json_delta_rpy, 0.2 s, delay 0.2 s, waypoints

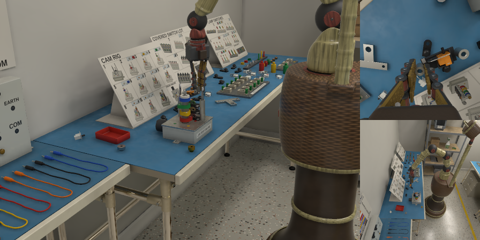R 557 3 103, -1 0 -100, 59 81 0, 17. Base. Camera -112 1618 615, 40 -85 -35, -91 -42 -2

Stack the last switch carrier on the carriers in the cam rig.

{"arm": {"position": {"x": -0.4, "y": -0.4, "z": 0.4}, "rotation": {"roll": 0.2, "pitch": 0.2, "yaw": 0.1}, "grip": 0.07}, "base": {"forward": -2.1, "left": 38.8, "turn_left": 0.0}}
